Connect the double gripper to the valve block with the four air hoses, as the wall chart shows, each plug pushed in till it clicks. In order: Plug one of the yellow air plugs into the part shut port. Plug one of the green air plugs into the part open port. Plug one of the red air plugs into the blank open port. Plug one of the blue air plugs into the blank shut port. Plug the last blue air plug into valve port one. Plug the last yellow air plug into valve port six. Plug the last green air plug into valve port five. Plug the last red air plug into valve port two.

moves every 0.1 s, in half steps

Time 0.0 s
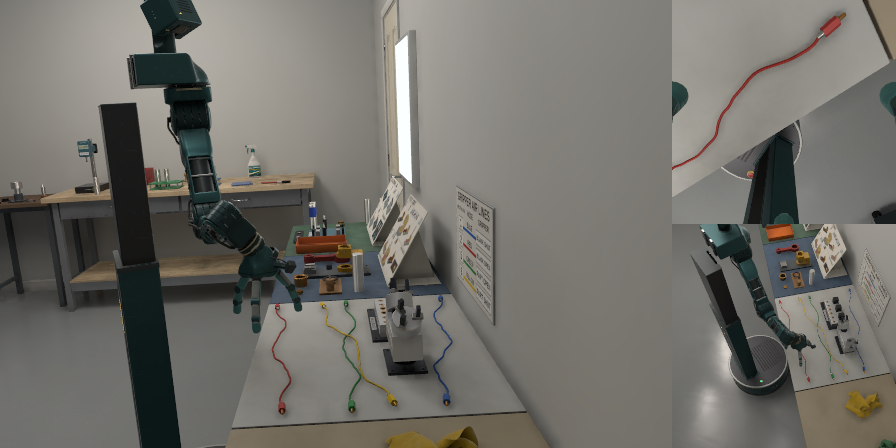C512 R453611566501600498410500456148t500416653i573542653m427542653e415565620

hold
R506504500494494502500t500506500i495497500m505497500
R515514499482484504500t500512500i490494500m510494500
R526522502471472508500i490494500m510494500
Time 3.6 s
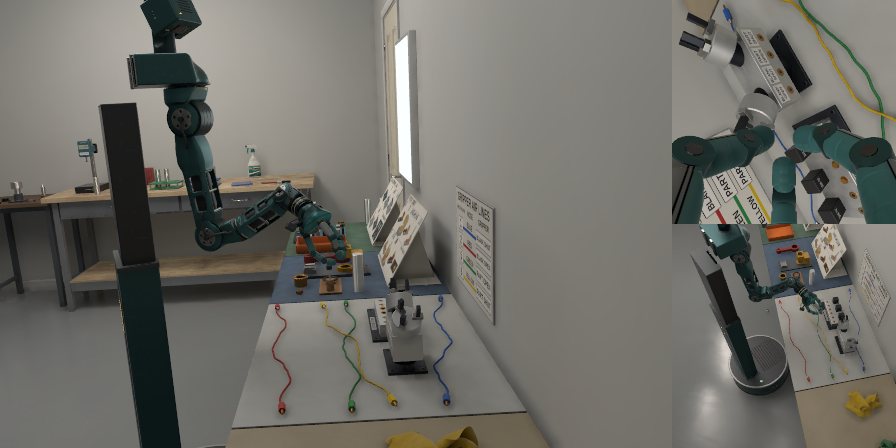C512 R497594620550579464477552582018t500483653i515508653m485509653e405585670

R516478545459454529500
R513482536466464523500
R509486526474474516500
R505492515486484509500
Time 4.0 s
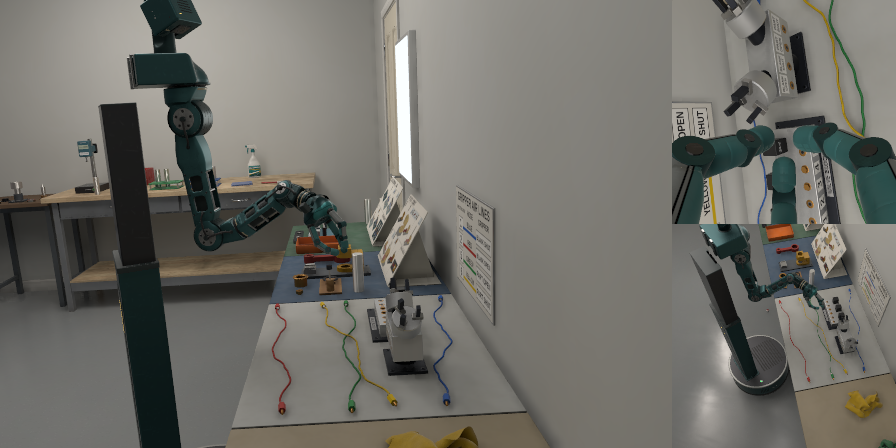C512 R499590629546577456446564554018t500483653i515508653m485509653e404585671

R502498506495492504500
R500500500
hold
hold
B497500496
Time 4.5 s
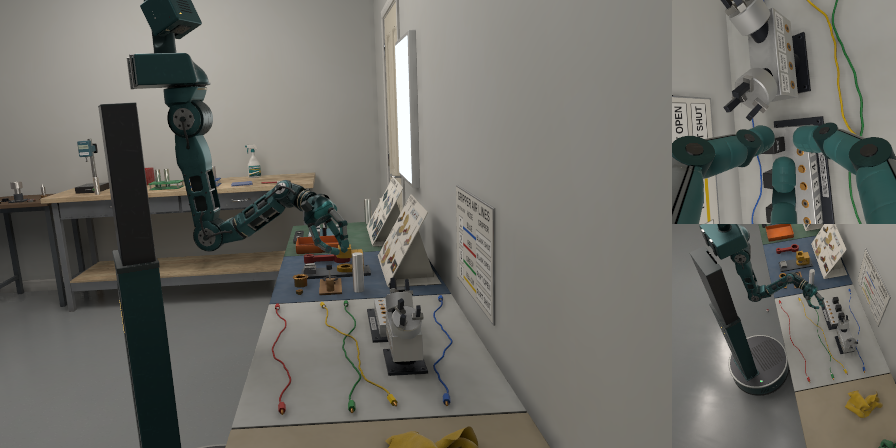C512 R499589629547577456444564552018t500483653i515508653m485509653e403585671

B491500486
B482500473
R494498496 B473501459
B465502447
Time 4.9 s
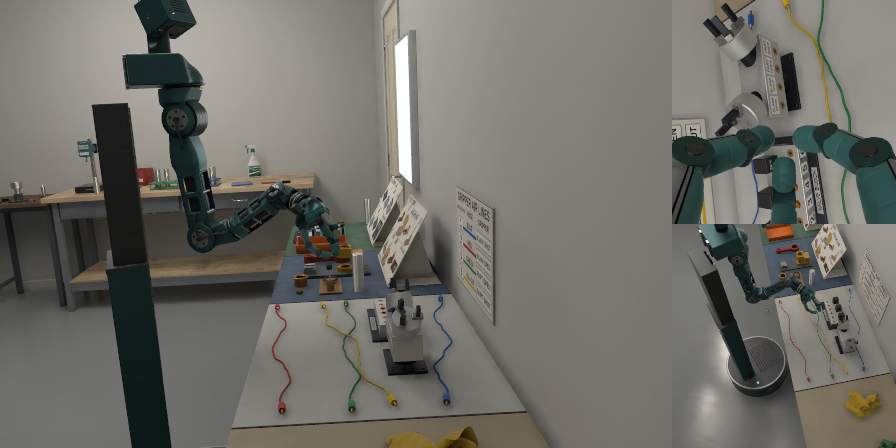C512 R491590618543577452448564556018t500483653i515508653m485509653e397585667

B459502438
R495498498 B454503433
B451503427
B449504425
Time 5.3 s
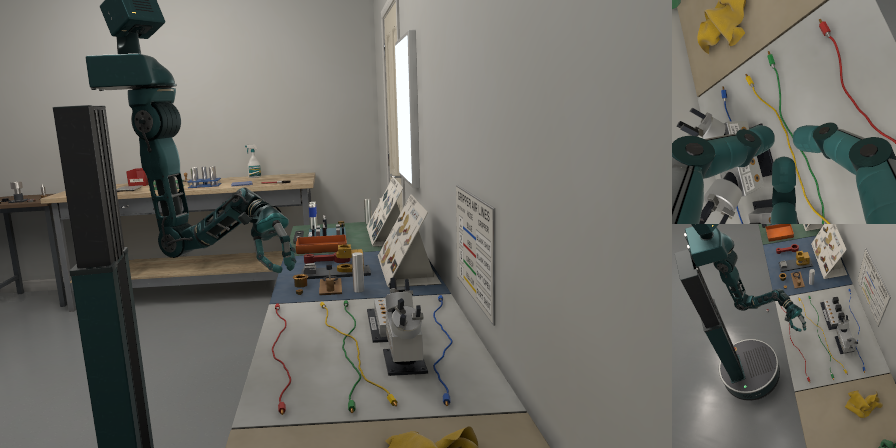C512 R460590590533577445460564566018t500483653i515508653m485509653e379585657

B449504425
R498498501500502500500 B452503430
B456503436
B462502443
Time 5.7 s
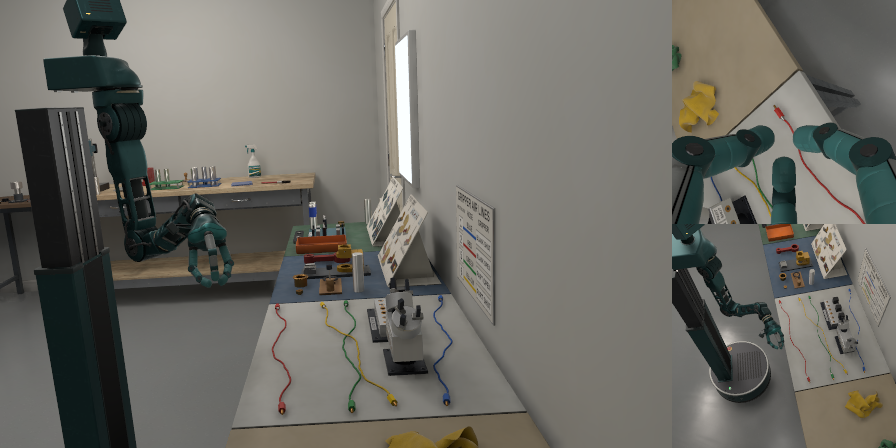C512 R421589568520577439476564573018t500483653i515508653m485509653e358585650

B468502453
B476501465
B485501478
R507502500 B495501490
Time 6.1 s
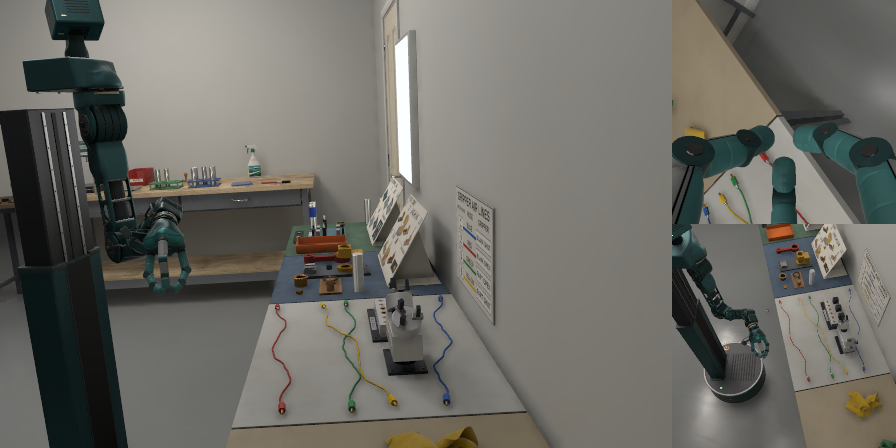C512 R400589560513577437485564575018t500483653i515508653m485509653e346585649

R509502501500498500500 B506501490
B519500478
R506502499 B533499459
R505504496 B544498444
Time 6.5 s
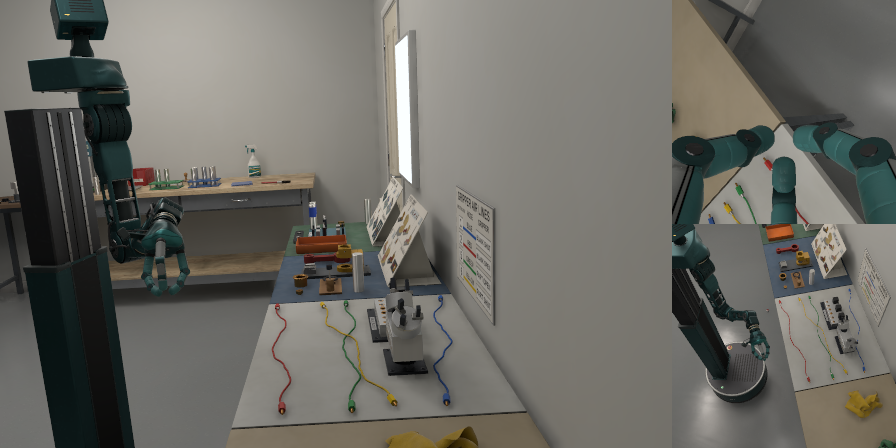C512 R401589554510576436489564576018t500483653i515508653m485509653e352585646

B553497436
R503504495 B558497430
R500502496500502500500 B560496427
R499500497 B559496428
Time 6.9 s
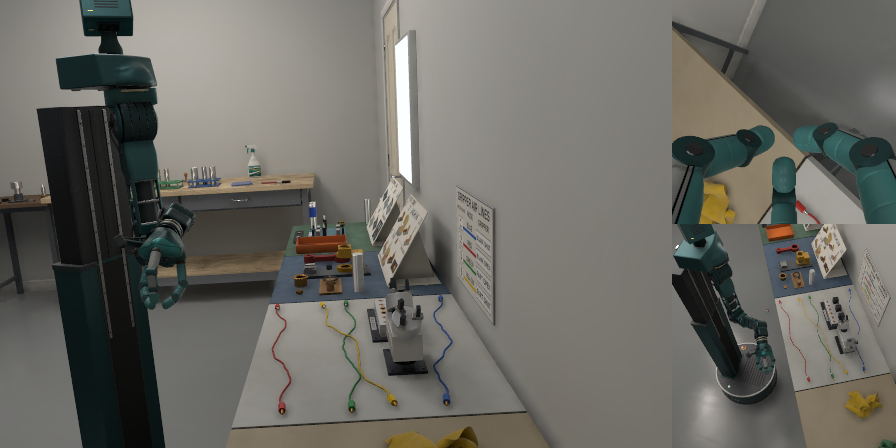C512 R403589533497577436504564576018t500483653i515508653m485509653e373585633

B554497435
B545497445
B534498457
B522499475
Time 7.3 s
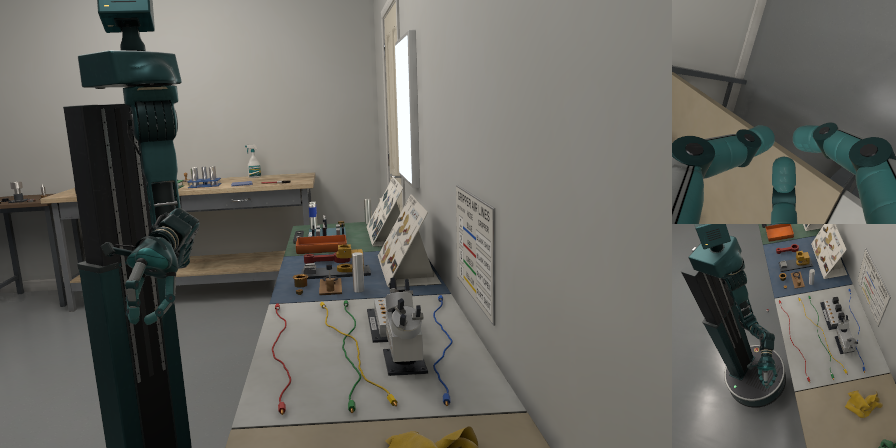C512 R400590515486577437517564575018t500483653i515508653m485509653e387585620

R495496505 B509499492
R497496507 B505499506
R499496506500498500500 B507499520
R502500502 B513500532
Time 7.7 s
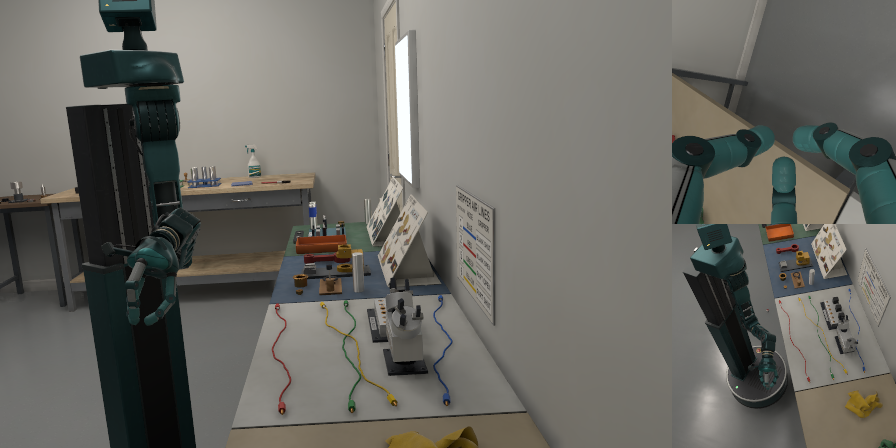C512 R401589514486577437518564575018t500483653i515508653m485509653e390585617

B519500543
R509504496 B524500552
B528501561
B532501570
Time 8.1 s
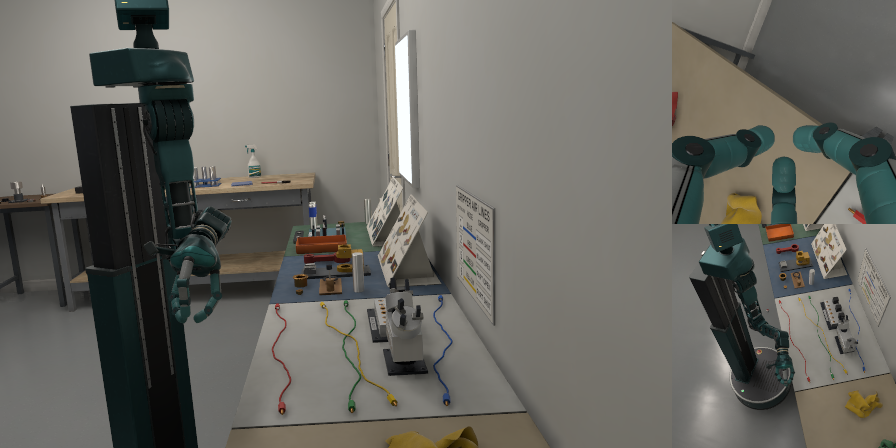C512 R430590514496577436505564577018t500483653i515508653m485509653e401585615

R501498503 B534502575
B535502579
B536502581
B536503581
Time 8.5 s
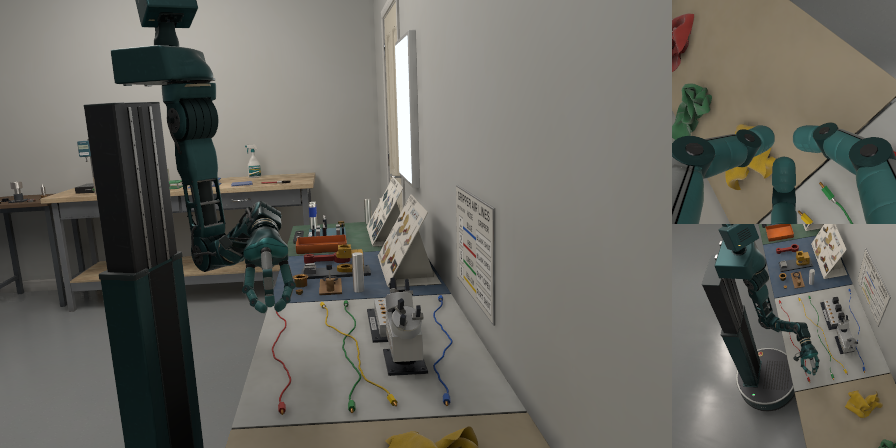C512 R468589523510577437488564576018t500483653i515508653m485509653e418585615

B536503580
B534502574
B531502567
B528502561
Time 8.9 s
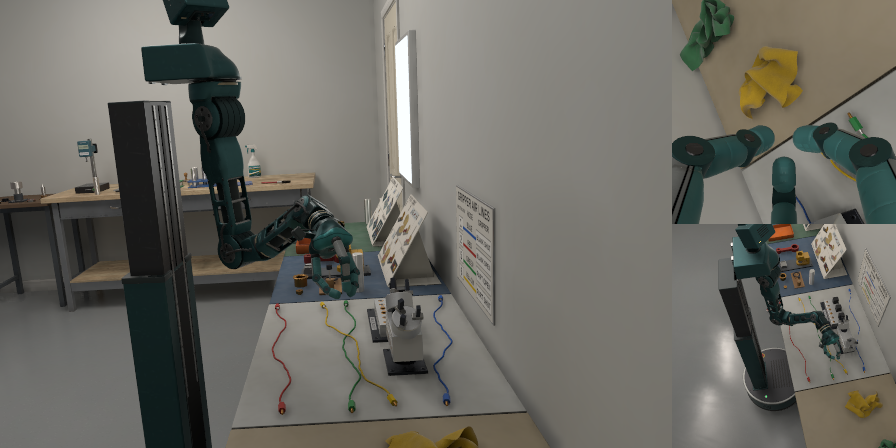C512 R500590538522577440473564572018t500483653i515508653m485509653e434585619

B524502552
B519501540
B513501528
R494498499 B508501517
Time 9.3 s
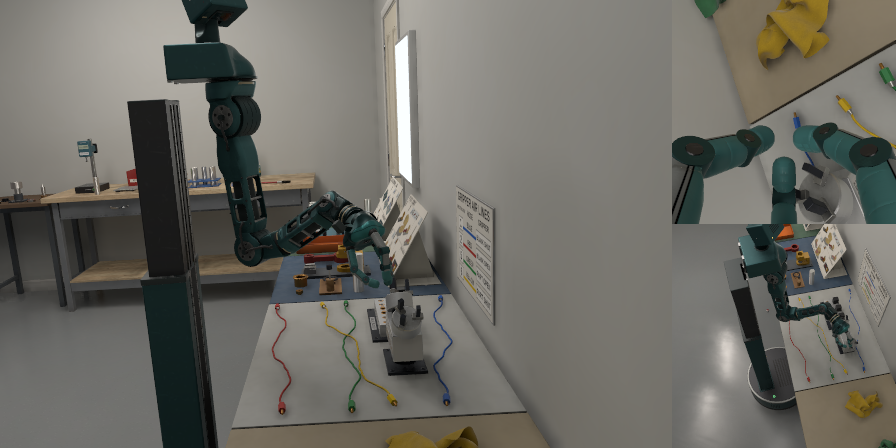C512 R522590554531577444462564567018t500483653i515508653m485509653e443585622

R493498498
hold
hold
hold
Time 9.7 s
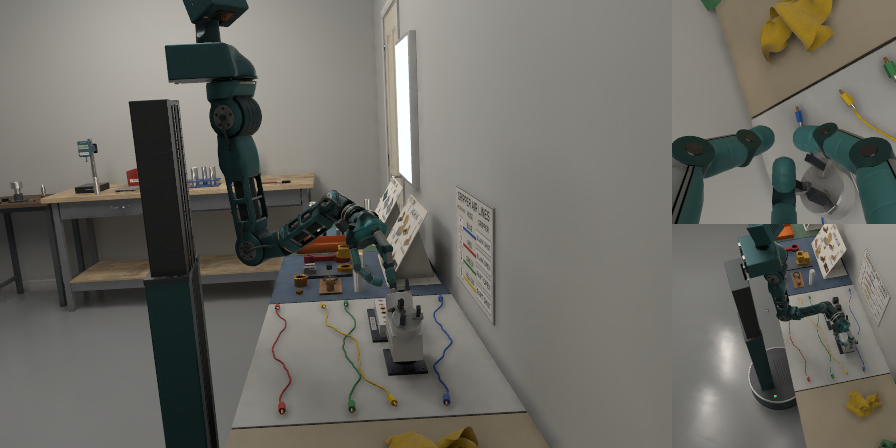C512 R523589555532577444462564567018t500483653i515508653m485509653e444585623

hold
hold
R500500500
hold
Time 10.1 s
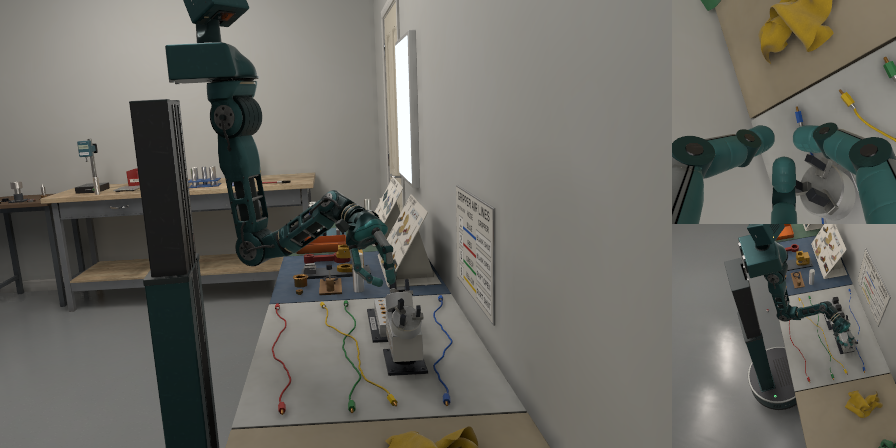C512 R523589555532577444462564567018t500483653i515508653m485509653e443585623

hold
hold
R492516496t500499500i502501500m499501500 B500500500
R484536492500502500500
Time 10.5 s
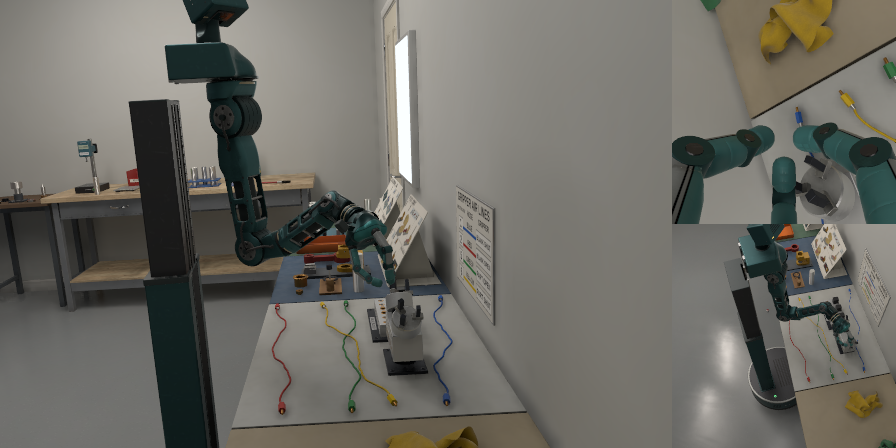C512 R522591554532577444462564567018t500482653i515509653m485509653e443585623

R475556486500504500500t500499500
R469568481499506498500
R465584479
R463594477502504499500
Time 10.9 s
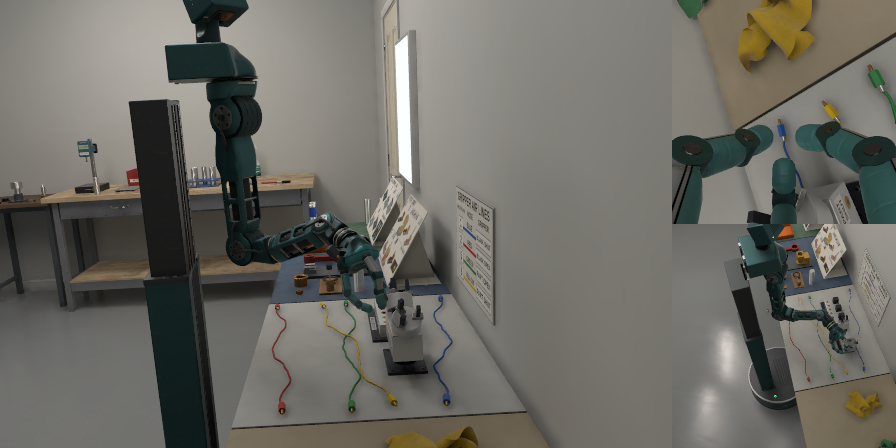C512 R517602551531576443464564568021t500482653i516509653m484509653e436585626

R467598479503504500500
R477600482504502502500
R499602488507498502500
R519596496508496504500
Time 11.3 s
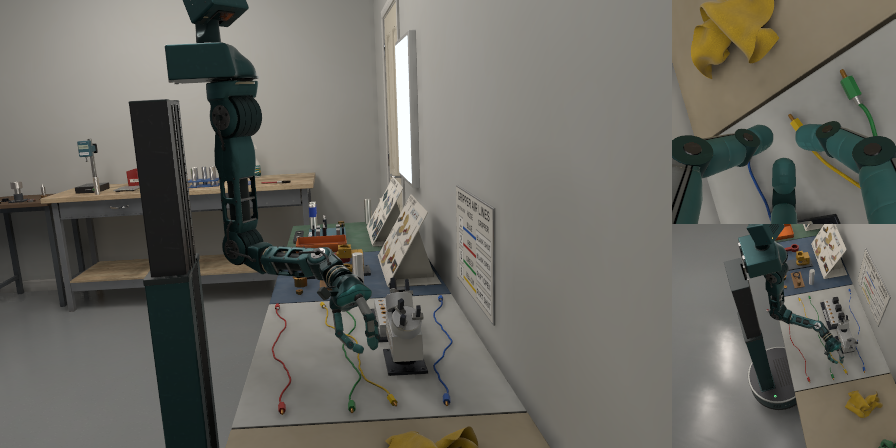C512 R512627547529579446464562570021t500482653i517510653m484509653e435585627

R536578506506494505500
R545560514506494505500
R534544512502496503500
R518532507501496502500
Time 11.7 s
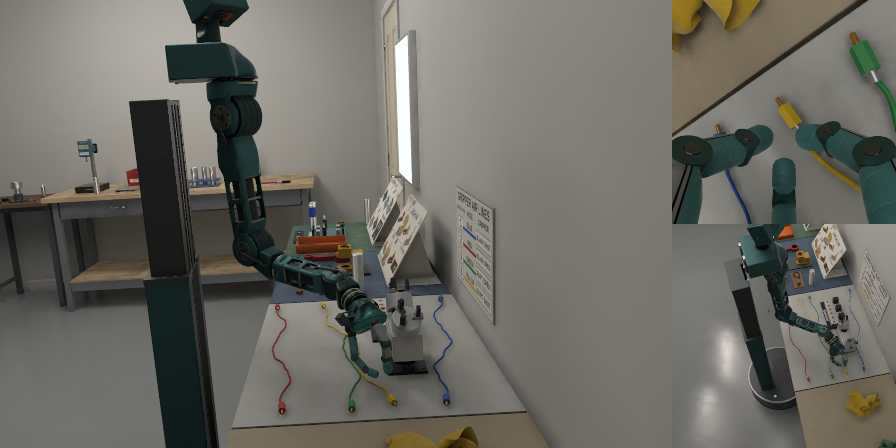C512 R519641548528582450460558571021t500482653i517510653m484509653e442585623

R505518504
hold
hold
hold
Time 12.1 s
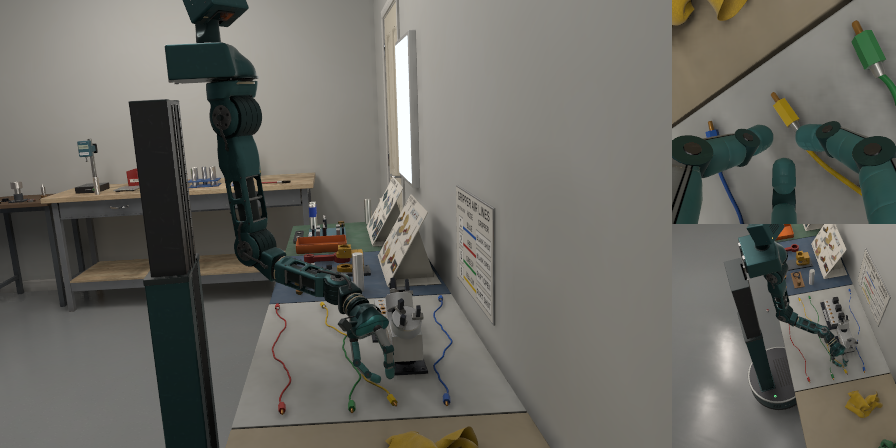C512 R520643549529582450459557571021t500482653i517510653m484509653e443585622

R505514489500502500500
R510528480
R512534479
R508534484
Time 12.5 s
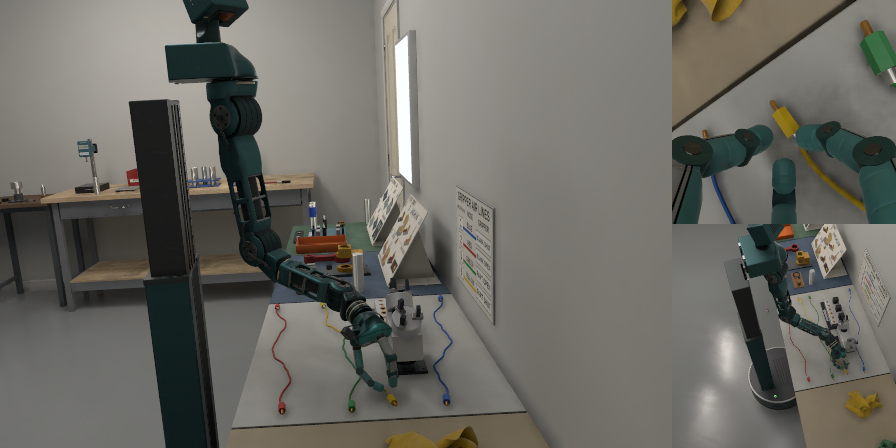C512 R522648546528582450459557571021t500482653i517510653m484509653e447584619

R504528492
R500518497
R500510500
hold
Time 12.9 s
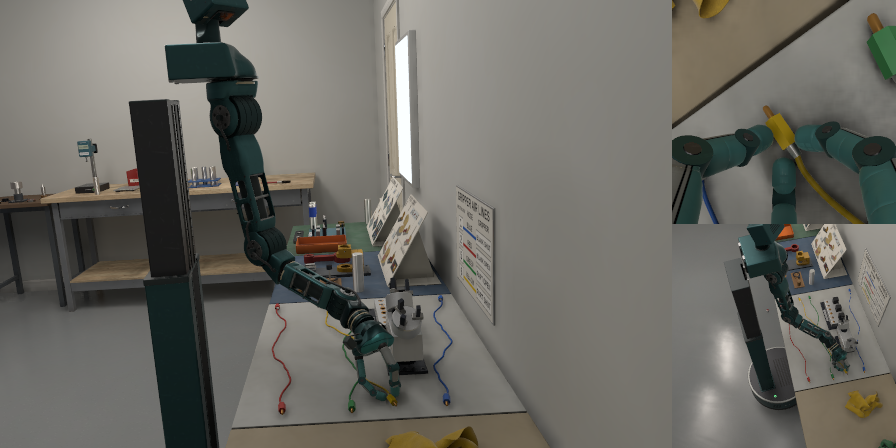C512 R522652545529582450459558571020t500482653i516509652m484509652e450584617

hold
Ri493496501m507496500
Ri486492493m514492493
Ri488493493m512493493
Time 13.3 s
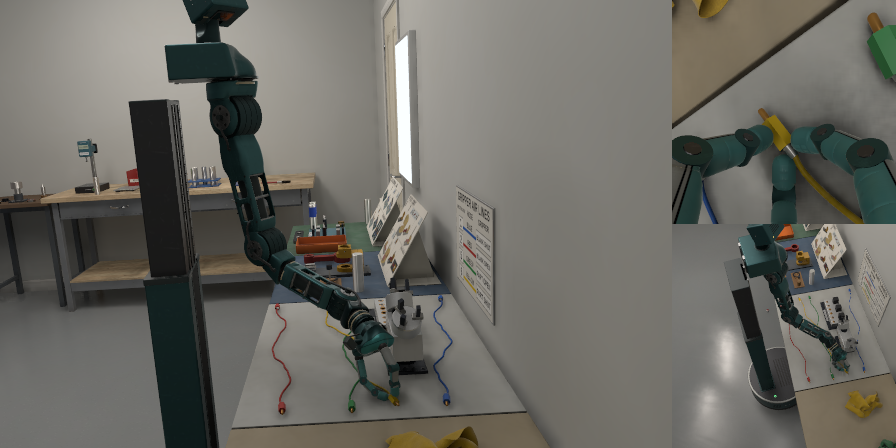C512 R522653545528582450459557571012t500482653i511506652m489506652e450584617

Ri491495493m509495493
Ri493496495m508496495
hold
hold
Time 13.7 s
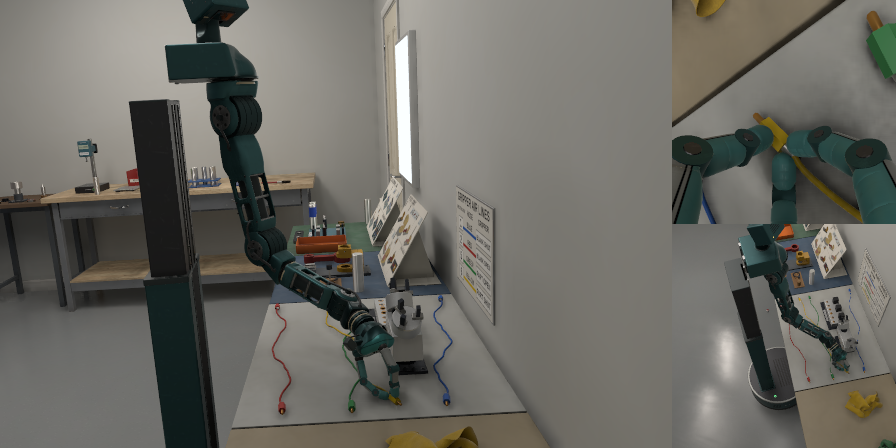C512 R522653545528582450459557571010t500482652i510506650m490506650e450584617

hold
hold
Ri487492491m513492491
hold
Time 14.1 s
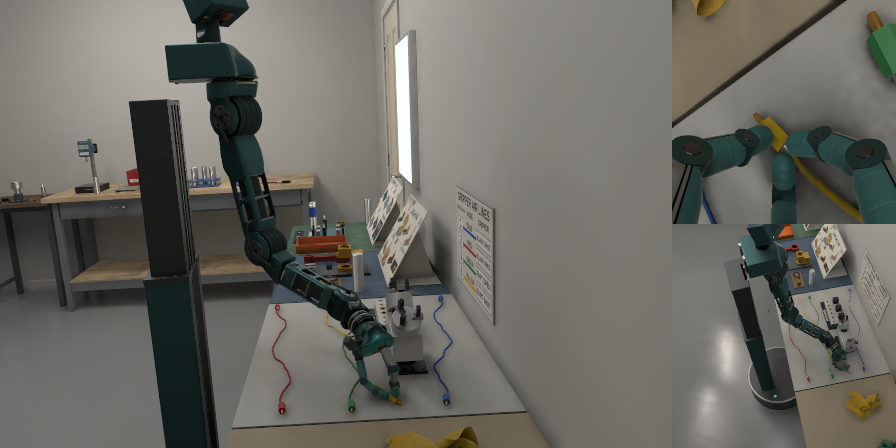C512 R522653545528582450459557571010t500482652i510506650m491505650e450584617

hold
Rm512493492
hold
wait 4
R500486500
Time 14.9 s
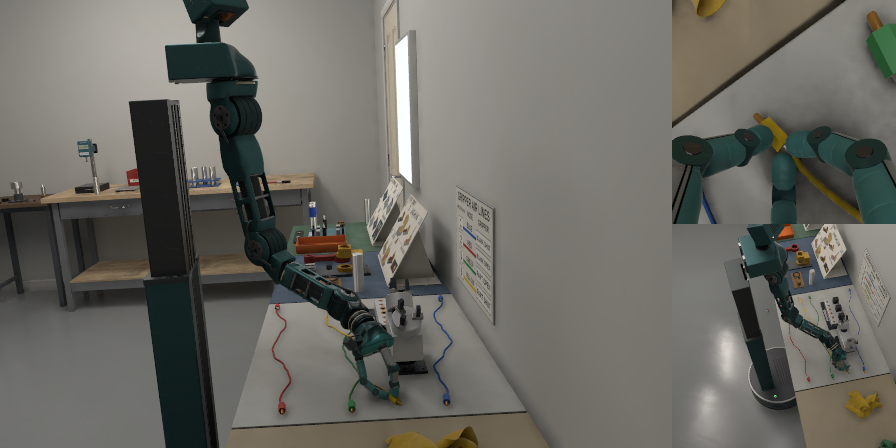C512 R522653545528582450459557571010t500482652i510505649m491505649e450584617

R494470499
R478454494496492501500
R460446492488478504500
R443450507479460508500
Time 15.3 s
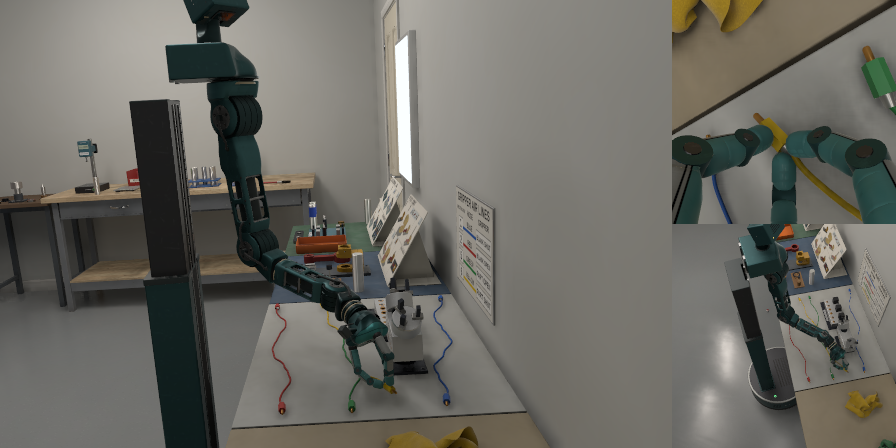C512 R518644543531580449453559566010t500482652i509505649m491505649e443585622

R435462530473446515500
R443476557473438520500
R457484576473434520500
R472490587470432517500
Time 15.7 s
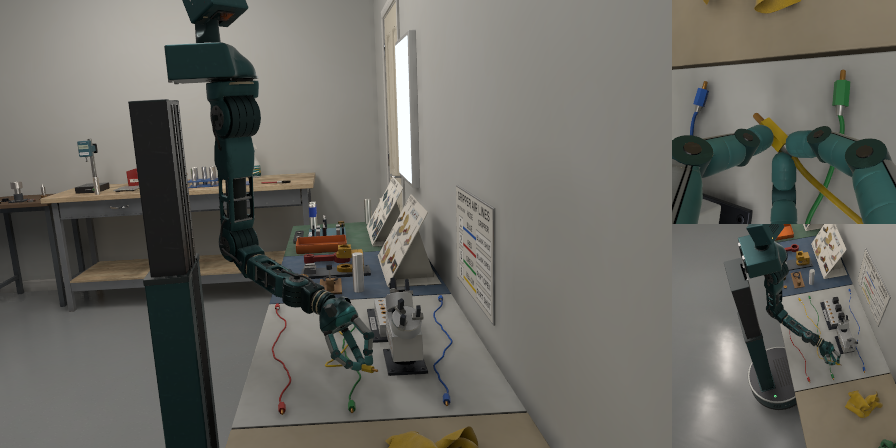C512 R507638554543575450425561526010t500482653i509505649m491505649e429584636

R486498592470432517500
R504500586472436513500
R519504573476444508500
R527512547485462503500
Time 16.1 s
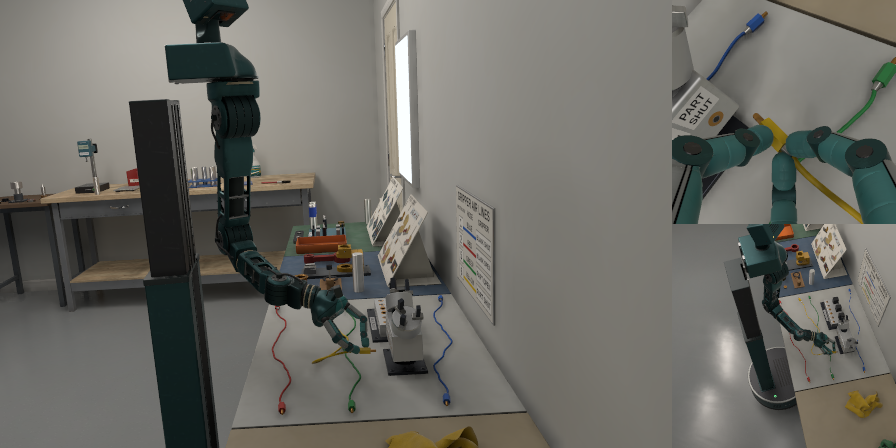C512 R507637572558570458419553477010t500482653i509505649m491505649e425582644

R529520523494480502500
R520516507500492500500
hold
hold
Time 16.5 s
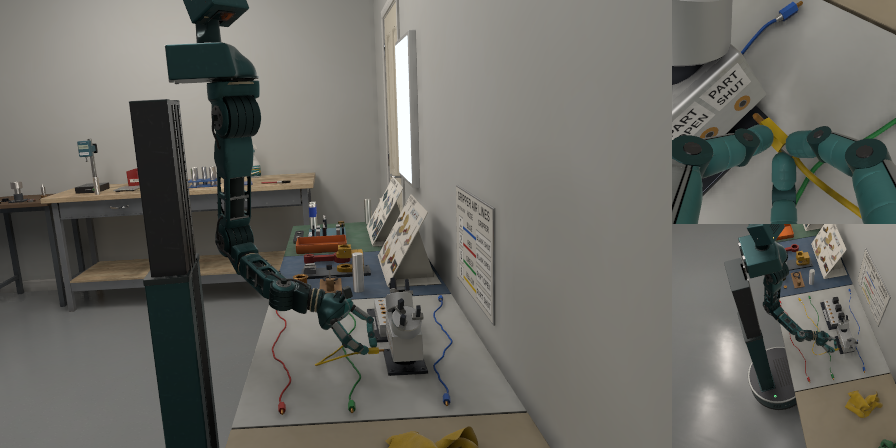C512 R511640576561569461421552468010t500482653i509505649m491505649e426583641

hold
R507502500501498502500
R516502501
R520500500
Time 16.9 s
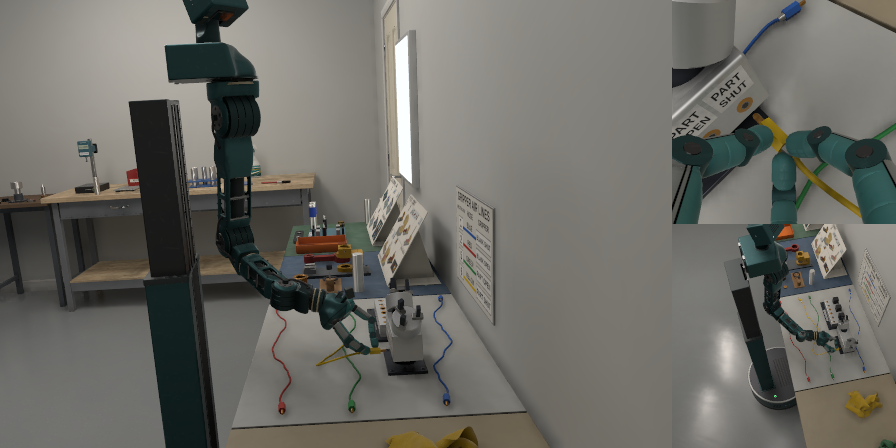C512 R513640576561569462421552468010t500482653i509505649m491505649e426583640

R518500501
R516500501
R510500500
R509500498
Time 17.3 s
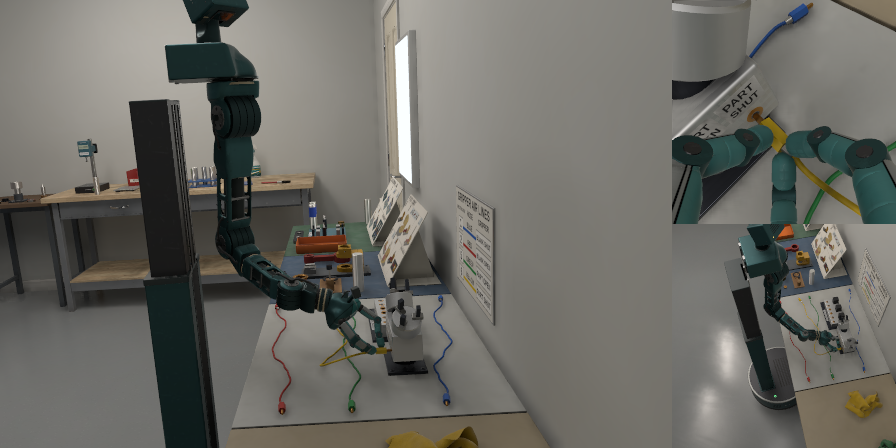C512 R516640576561570462421552468010t500482653i509505649m491505649e427583638

R508500501
R506500501
hold
hold
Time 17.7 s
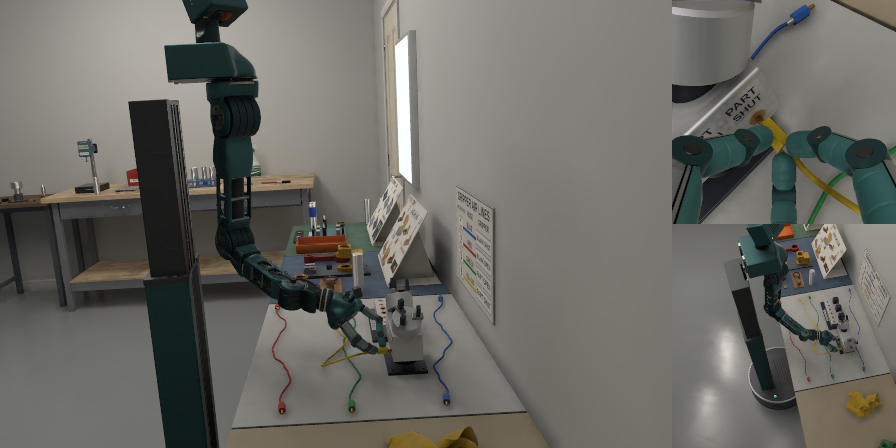C512 R517640576561570462421552468010t500482652i509505649m491505649e427584637

hold
R510500500
R520500500
R524500499
R524498499
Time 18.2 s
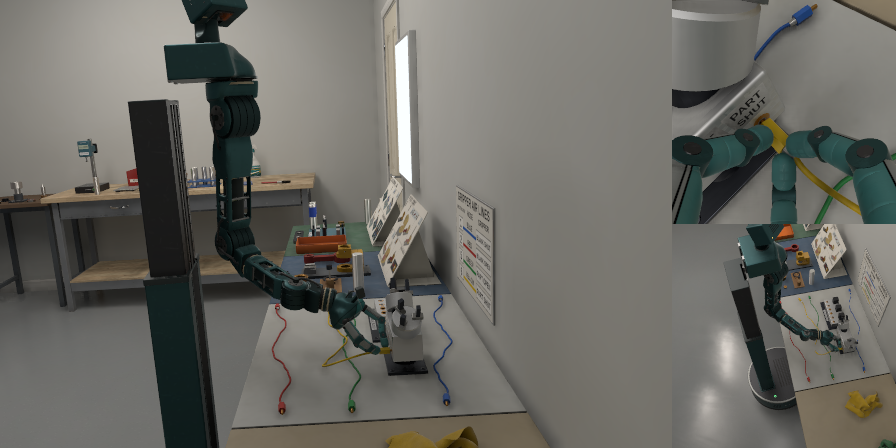C512 R518640576561570462421552468010t500482652i510506649m491505649e427584636

R529498499
R530500498
R524498499
R523498501
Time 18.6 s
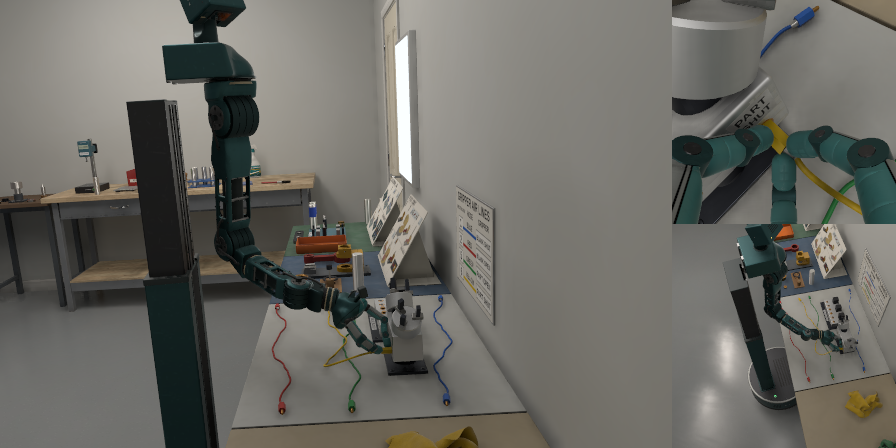C512 R520640576560570462420551469010t500482652i510506649m491505649e428584635

R514498499
R504498499499496498500
R497500500
R493500500
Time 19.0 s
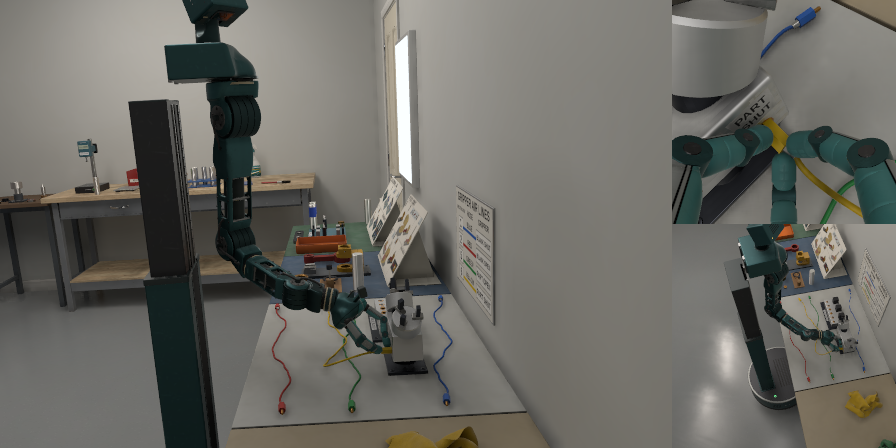C512 R519640576561570462421552467010t500481653i510506649m491505649e428584636

R491500501
hold
hold
Rt500501499i505503503m495503503
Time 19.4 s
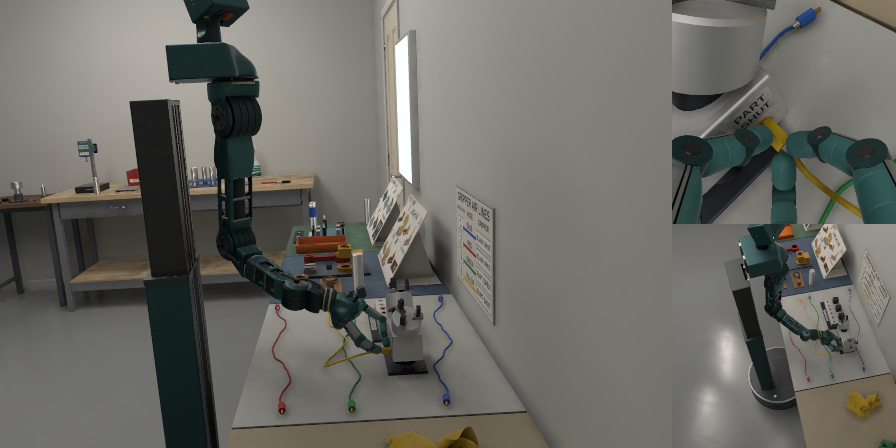C512 R519640576562569462421552467009t500481653i509505649m491505649e428584636

Rt500501500i507504504m492504504
R492498503t500501500i507504504m491505504
R489482508i506503503m494503503
R483464510502502499500i501501501m499501501
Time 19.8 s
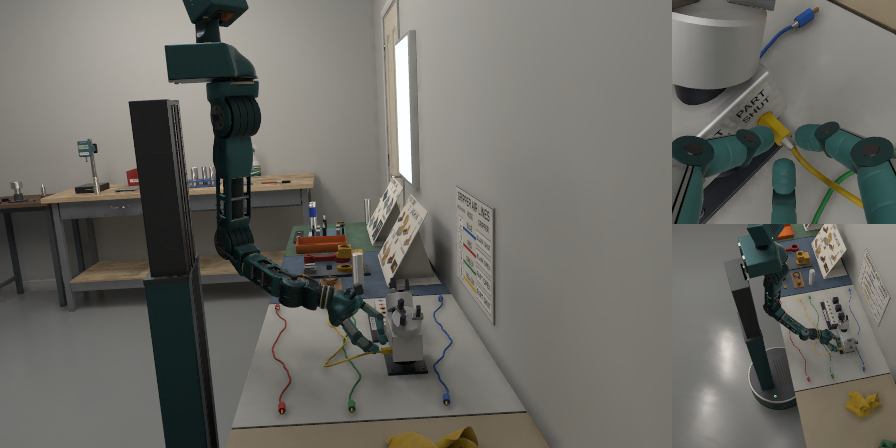C512 R517637577561569462421552467021t500482652i517510653m483510653e426583637

R473446490504512495500i499499500m501499500
R467436462507522490500i498499499m502499499
R460436432511532485500
R459444416516542481500
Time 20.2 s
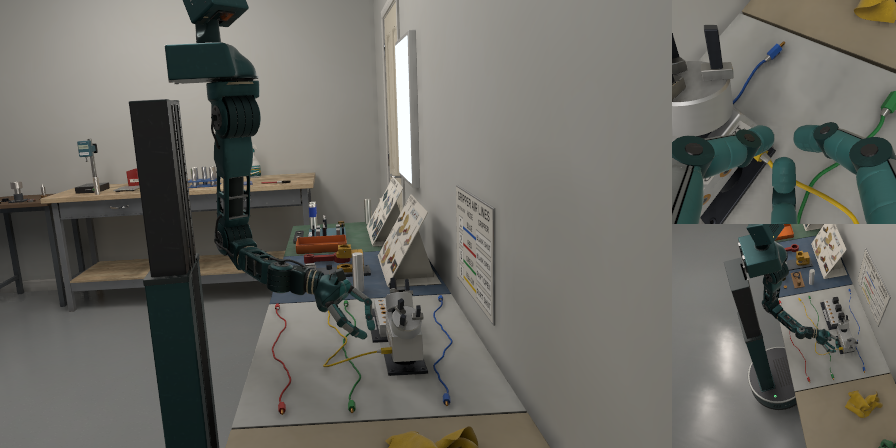C512 R509624567560567456422561486018t500482652i515509653m485509653e425582643

R461466412521554482500
R467494418524564482500
R476518433523566483500
R485534452522562486500
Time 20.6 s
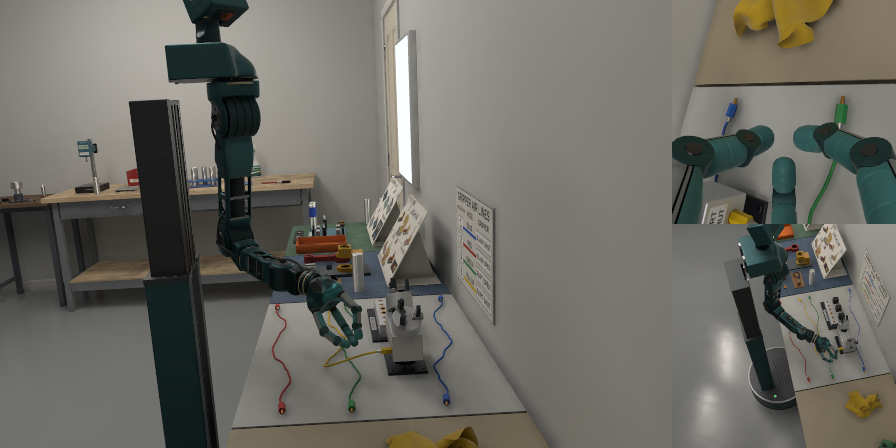C512 R502624550546569444434569531018t500482652i515509653m485509652e426583641

R491544467521560487500
R497548475519558489500
R501552484516558488500
R500552490515558489500
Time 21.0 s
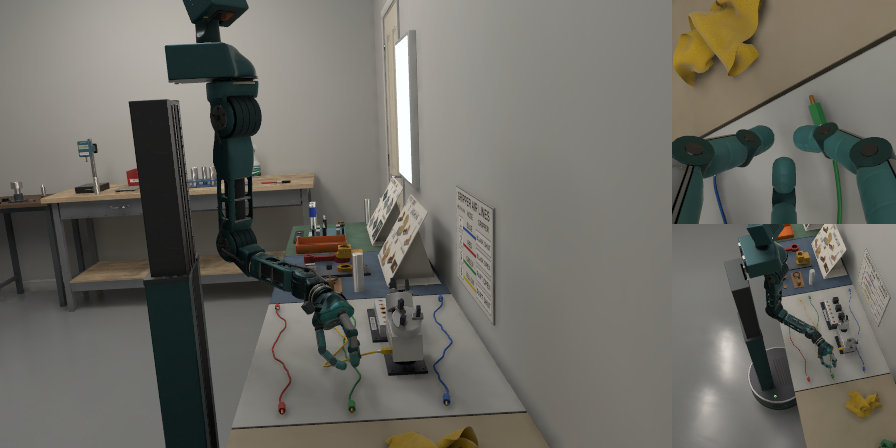C512 R501634545527574438462567563018t500482652i515509653m485509652e429584633

R499546496511556492500
R500542500510550493500
R500540503506534495500
R498538501504520499500
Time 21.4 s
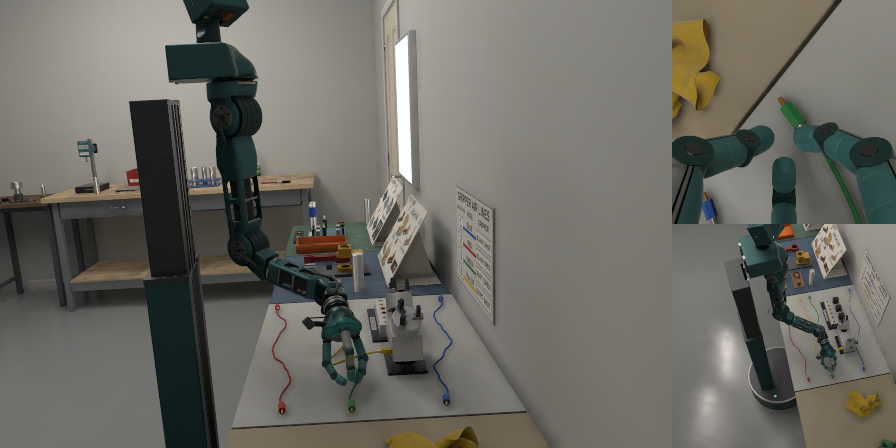C512 R500644545512576436487565575018t500482652i515509653m485509652e438585625

R498524501
R500506500500502500500
hold
hold
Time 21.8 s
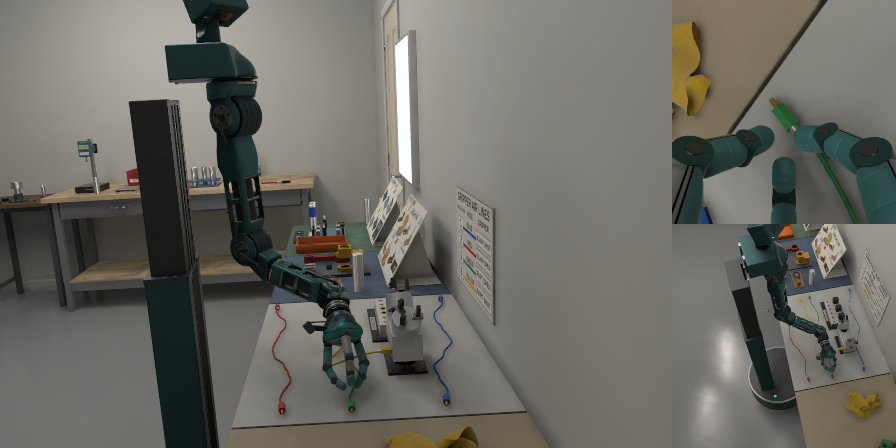C512 R500645545511576436489564576018t500482652i515509653m485509652e440585624

R502512489501502502500
R502524479
R503528478500502503500
R502528486
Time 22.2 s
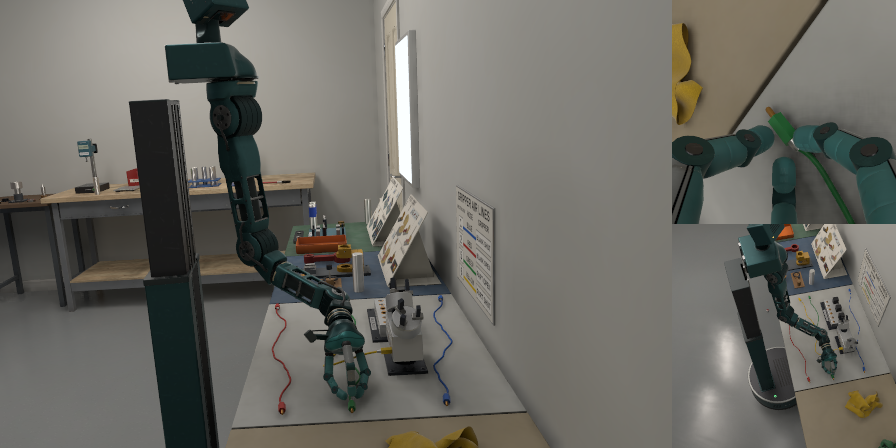C512 R501650542509577437489564576018t500482652i515509653m485509652e444585621

R501522492500502500500
R499516498
hold
hold
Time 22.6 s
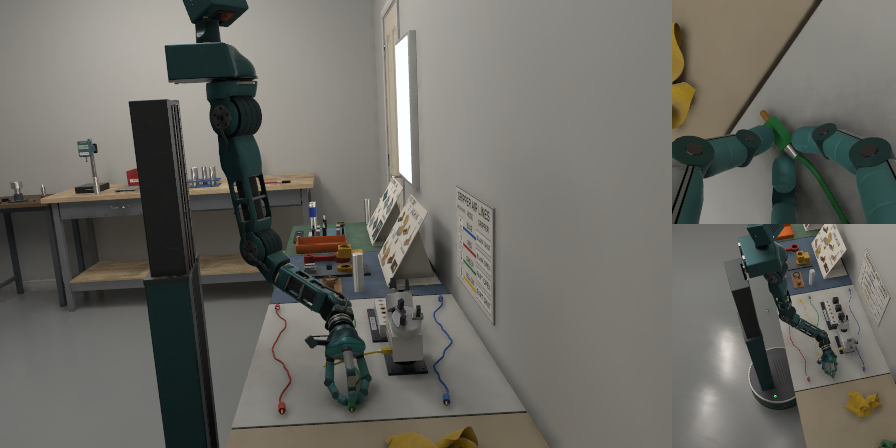C512 R501653541508577436490564576016t500482652i514508652m486508652e447584620

hold
Ri492495499m508495499
Ri486492492m514492492
Ri488493492m512493492
Ri491496494m509496494
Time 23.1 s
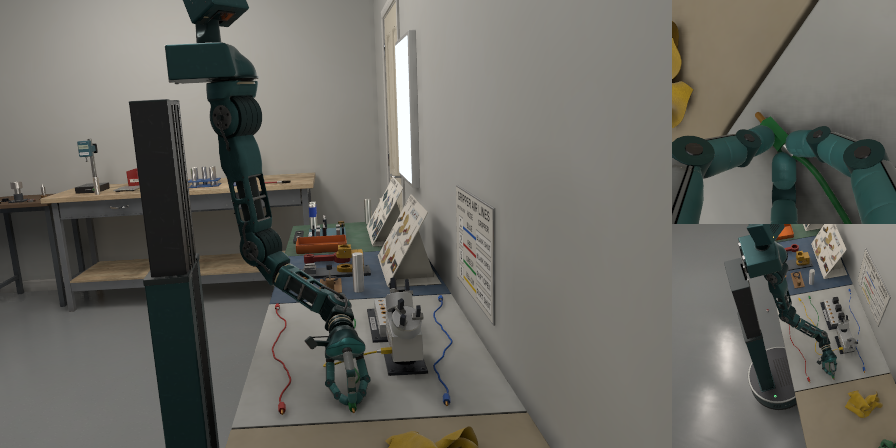C512 R501653541508577436489564576010t500482652i510506650m490506650e447584620

Ri492496495m508497495
Ri492496496m508497496
Ri492496496m508497496
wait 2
Ri487492491m513492491
hold
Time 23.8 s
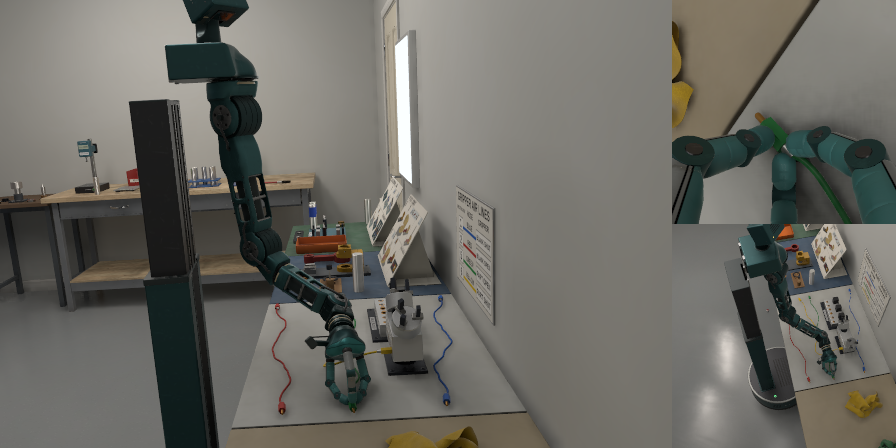C512 R501653541508577436489564576009t500483652i509505650m490506650e447584620

hold
hold
Ri488493492
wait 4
R500478500
R501458502500496500500
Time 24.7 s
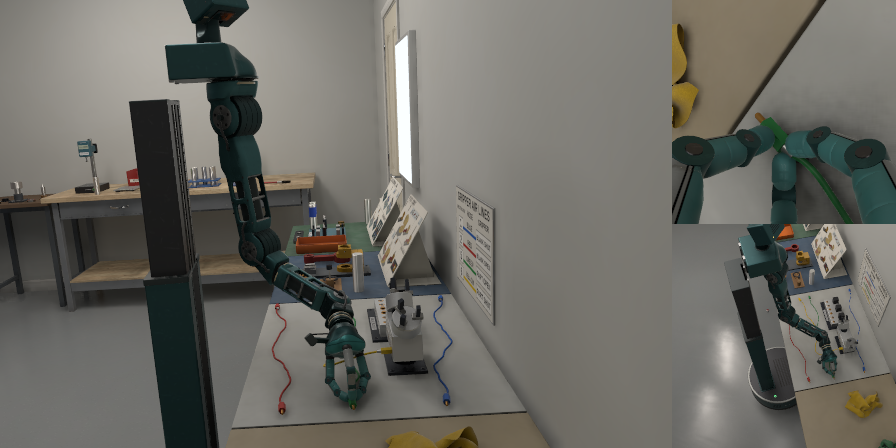C512 R501650541508577437489564576009t500483652i509505650m491505650e446584620

R499446506498478501500
R497442512495460504500
R494442522494448505500
R494448532492442506500
